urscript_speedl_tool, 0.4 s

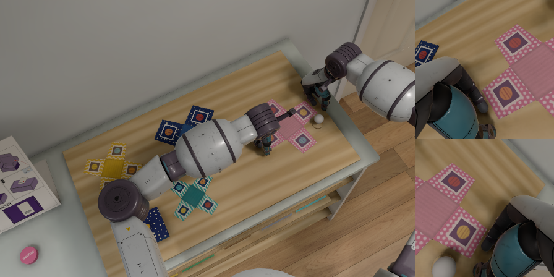R 276 1303 759, 23 93 -30, -63 37 69, 11, tips 22 36 154, 23 80 154, 9 54 93. L 71 1302 598, 23 93 -30, 51 -38 -77, 11, tips 22 -36 153, 23 -80 155, 8 -54 93. Base. Camera 1342, -8 90 44, 100 9 0

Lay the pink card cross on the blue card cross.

speedl(in_tool([0.007, 0.002, 0.002, 0.00, 0.00, 0.00]), a=5) # right
rq_move(229) # right
set_thumb([0.000, 0.000, 0.000]) # right
set_index([0.000, 0.000, 0.000]) # right
set_middle([0.000, 0.000, 0.000]) # right
speedl(in_tool([0.007, -0.002, 0.000, 0.00, 0.00, 0.00]), a=5) # left
rq_move(230) # left
set_thumb([0.000, 0.000, 0.000]) # left
set_index([0.000, 0.000, 0.000]) # left
set_middle([0.000, 0.000, 0.000]) # left
set_base([0.000, 0.000, 0.000])
